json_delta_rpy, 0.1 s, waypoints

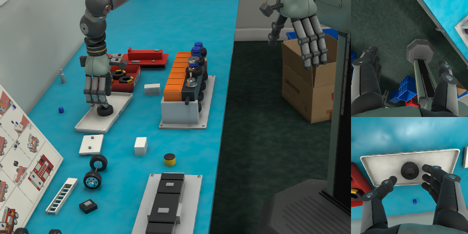R 703 -304 61, 1 0 -100, 70 71 0, 57, tips 0 -38 145, 23 36 147, 0 36 147, -23 36 146. L 421 243 318, 0 0 -100, 0 -100 0, 126, tips 0 76 145, 23 -74 147, 0 -74 147, -23 -74 147. Base. Camera 1194 1143 808, -40 -78 -49, -87 49 -7

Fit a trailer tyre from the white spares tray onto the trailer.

{"right": {"position": {"x": 0.0, "y": 0.5, "z": -2.6}, "rotation": {"roll": -0.2, "pitch": 0.1, "yaw": 0.0}, "grip": 0.46, "thumb": {"thumb_x": 0.0, "thumb_y": -1.3, "thumb_z": 0.0}, "index": {"index_x": 0.0, "index_y": -0.2, "index_z": 0.0}, "middle": {"middle_x": 0.0, "middle_y": -0.4, "middle_z": 0.0}, "ring": {"ring_x": 0.0, "ring_y": -0.4, "ring_z": 0.2}}, "left": {"position": {"x": -0.1, "y": 0.1, "z": 0.0}, "rotation": {"roll": 0.0, "pitch": -0.1, "yaw": 0.0}}, "base": {"forward": 0.4, "left": 0.1, "turn_left": 0.0}}
